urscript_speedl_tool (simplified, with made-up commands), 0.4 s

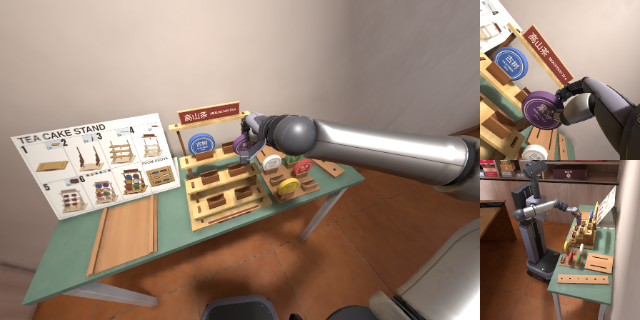R 23 281 374, -16 90 41, -32 -44 84, 13, tips 14 26 104, 19 53 105, 6 52 105, -9 35 47. Base. Head -5 45. Camera 559, 0 71 71, 100 0 0

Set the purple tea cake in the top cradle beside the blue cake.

speedl(in_tool([0.031, 0.116, 0.064, 0.00, 0.00, 0.00]), a=5)
rq_move(255)
set_thumb([-0.003, 0.000, 0.000])
set_index([0.000, 0.000, 0.000])
set_middle([0.000, 0.000, 0.000])
set_ring([0.000, 0.002, 0.000])
set_base([0.000, 0.000, 0.000])
set_head([0.00, 0.00])
